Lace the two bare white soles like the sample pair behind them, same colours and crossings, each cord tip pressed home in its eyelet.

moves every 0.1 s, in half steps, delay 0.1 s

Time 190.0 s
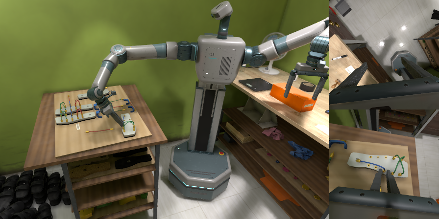C531 R442698532550585514532497405018e432604597 L679622494500600500401500513128e735538556

R478456496520514506500e504486470
R484466498530520508500e508486456
R486470498534524510500
R488474500534524512500
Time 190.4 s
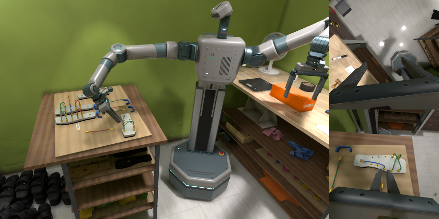C531 R438691531549585520523509403018e433602591 L679622494500600500401500513128e735538556

R490474502534524514500
R490476504534524514500
R490476508536524514500
R494482514536524516500
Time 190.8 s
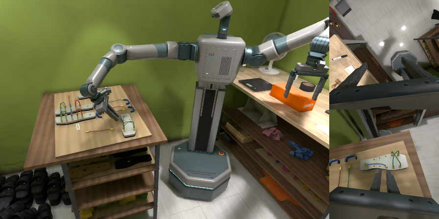C531 R436687532546583530507531405018e435601585 L679622494500600500401500513128e735538556

R498486520534522516500
R502492526534522518500
R502494528534522518500
R502496528534522520500
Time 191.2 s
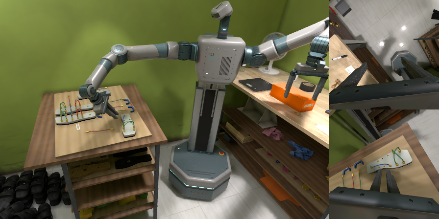C531 R435685535543580542490550414018e436600581 L679622494500600500401500513128e735538556

R502496528532522520500
R502498528532522520500e508496476
R502500528532522522500
R502500526532520522500
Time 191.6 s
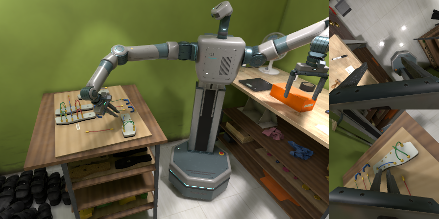C531 R435685539540576551472564428018e437600578 L679622494500600500401500513128e735538556

R502502526530518522500
R502504528526516518500
R502504528520514516500
R502502522512508510500
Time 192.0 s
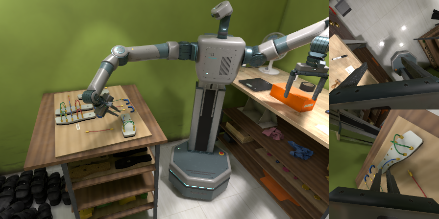C531 R435685544538571560457571444018e438601575 L679622494500600500401500513128e735538556

hold
hold
hold
R514520520504496502500
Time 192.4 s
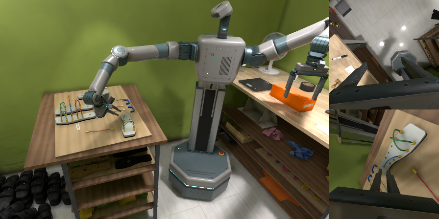C531 R435686546537570562453571448018e438601576 L679622494500600500401500513128e735538556

R524540540508494504500
R528554554508494504500
R526552554506496504500
R522540544e496506512
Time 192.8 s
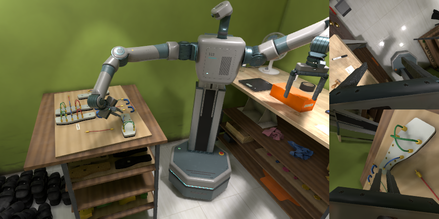C531 R439693552533568566453572449018e437603579 L679622494500600500401500513128e735538556

R518528532e498500510
R510514518e498502506
Re500502500
hold
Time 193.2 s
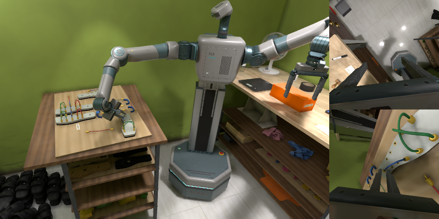C531 R441698557533567566453572450018e436604580 L679622494500600500401500513128e735538556

hold
hold
R502498502500498500482
hold
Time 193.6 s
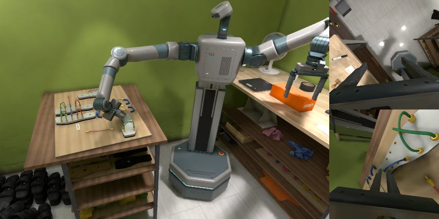C531 R441698557533567566453572450017e436603580 L679622494500600500401500513128e735538556

hold
hold
hold
hold
R504484498496504500500
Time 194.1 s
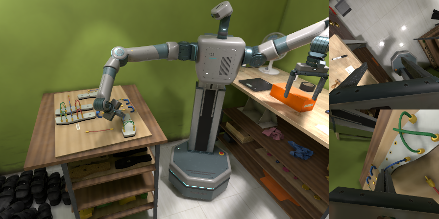C531 R441698557532567567453573449003e436603580 L679622494500600500401500513128e735538556

R508472492490508500500
R512470488482514498500
R514480486476518498500
R516490486470524498500
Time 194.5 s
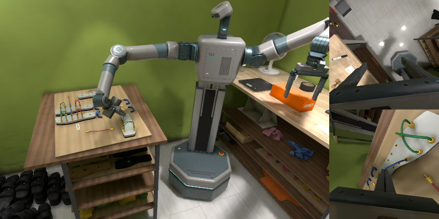C531 R443694555537573558450568446003e434601588 L679622494500600500401500513128e735538556

R518494482466526500500
R518494482464528500500
R520494480464528502500
R520494482464530504500
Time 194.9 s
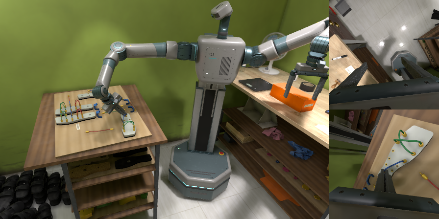C531 R446694552544583535441556442003e431601603 L679622494500600500401500513128e735538556

R520494480464530504500
R520494482464528506500
R520496482464528508500
R522496482464528510500
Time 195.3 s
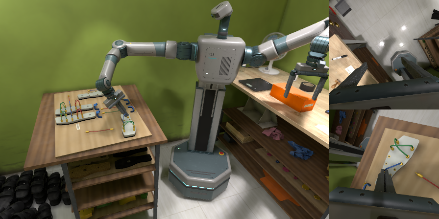C531 R449693548544589509429541443003e431602621 L679622494500600500401500513128e735538556

R522496482464528512500
R524496482464528512500
R524496482466528514500
R524498482468528516500
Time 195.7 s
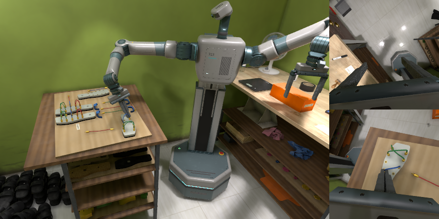C531 R452693545536592483417523449003e434604637 L679622494500600500401500513128e735538556

R524498480468528516500
R522498482470526516500
R522496484474522516500
R520498482480518514500
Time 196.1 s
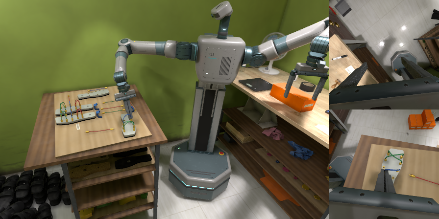C531 R456693542522590462408506461003e437605648 L679622494500600500401500513128e735538556

R520498482484514510500
R516500486
hold
R504498498498500500500
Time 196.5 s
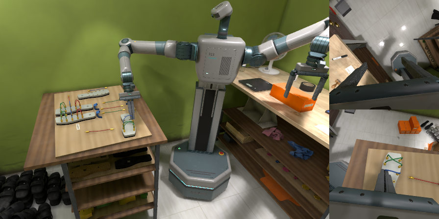C531 R459693539516588455406500466003e437605649 L679622494500600500401500513128e735538556

hold
hold
R500502504
R500506504
R502512504
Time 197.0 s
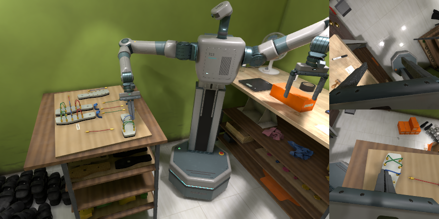C531 R459694539516588454406500466003e437605649 L679622494500600500401500513128e735538556

R502514502
R500520502
R500524502502500498500
R500534504
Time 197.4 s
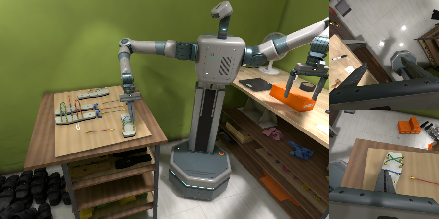C531 R459696539516587454406499466003e437605647 L679622494500600500401500513128e735538556

R500540504
R498540504
hold
R500520504
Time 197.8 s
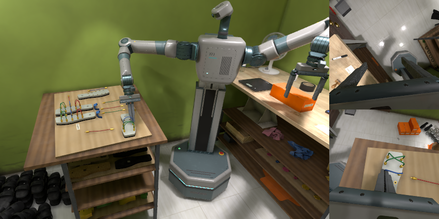C531 R459698539517586452406500466003e436604647 L680622494500600500401500513128e735538556

R500510504
R500506504
hold
R500506504502500500500
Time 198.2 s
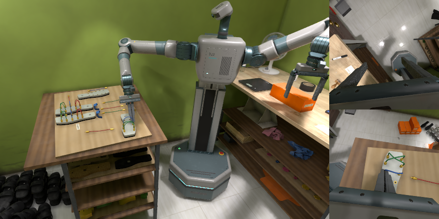C531 R459698539517587454406501466003e436604646 L680622494500600500401500513128e735538556

hold
hold
R500508502502500500515
hold
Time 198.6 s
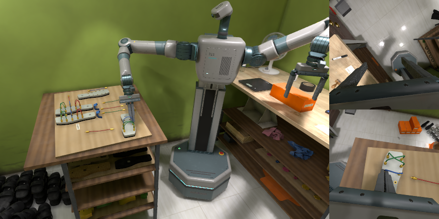C531 R459698539517587454406501466003e436604646 L680622494500600500401500513128e735538556

hold
R502498502
R502492506
R496474514
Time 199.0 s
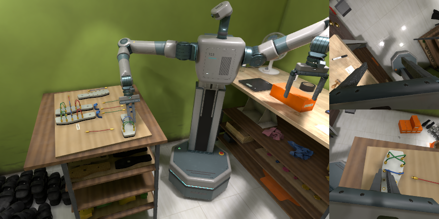C531 R459700539517588455406501466018e436604646 L679622494500600500401500513128e735538556

R490454522500498502500
R482440528500494512500e518502548
R478436526500486522500e516500544
R474444520500480532500e512500528
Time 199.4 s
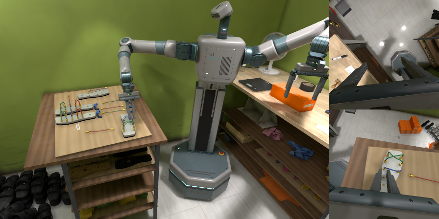C531 R456692542515588455407497464018e439604654 L679622494500600500401500513128e735538556

R472456510500476536500e506498512
R468470500502474540500e498496496
R464482492504474540500
R464490488506474540500
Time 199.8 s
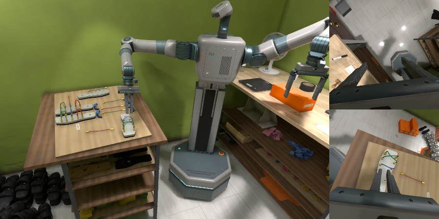C531 R451685544501590457416478451018e439604654 L679622494500600500401500513128e735537556

R462492484506474538500
R462496484506474538500
R462498482508474538500
R462502484510474540500
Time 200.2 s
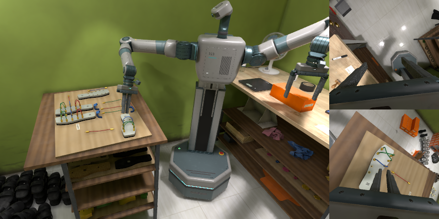C531 R444684541487591460432462437018e437602648 L679622494500600500401500513128e735537556

R462502482510474540500
R462504484512474538500e488504456
R462502482512476538500e488504456
R462504484514476538500
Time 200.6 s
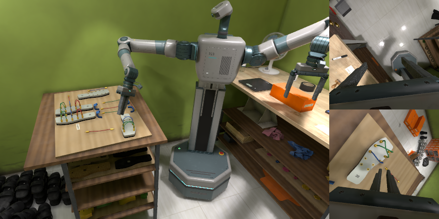C531 R437685538472588463453454425018e435602641 L679622494500600500401500513128e735538556

R462504484516476538500
R462506484518476538500
R464506484518476536500
R464506484518476536500
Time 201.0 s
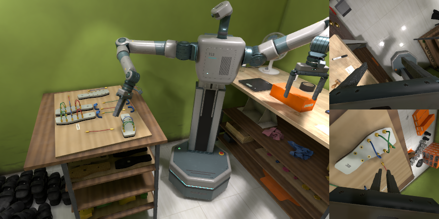C531 R430686534458584466476453415018e433601632 L679622494500600500401500513128e735538556

R464508484520478536500
R464508484522478536500
R464510484522478536500
R464510484522480536500
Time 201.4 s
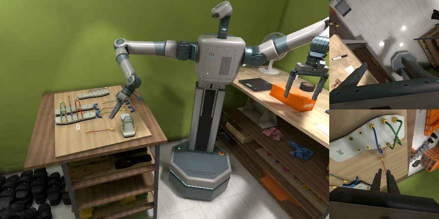C531 R424688531445578469498462408018e431602623 L679622494500600500401500513128e735538556

R464510486524480536500
R464510484526480536500
R464512484526482534500
R464514484526482534500
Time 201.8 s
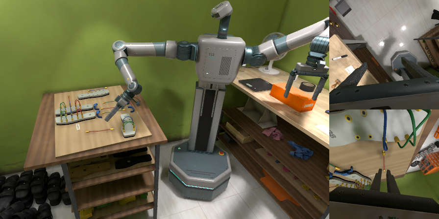C531 R417690528433569473516478404018e431604614 L679622494500600500401500513128e735538556

R464514484524484532500
R462518482522486526500
R460518482518490520500
R470514488
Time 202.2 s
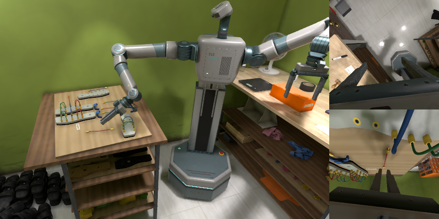C531 R410693525424560475528496404018e431606605 L679622494500600500401500513128e735538556

R486506496504498506500
R498498500
hold
hold
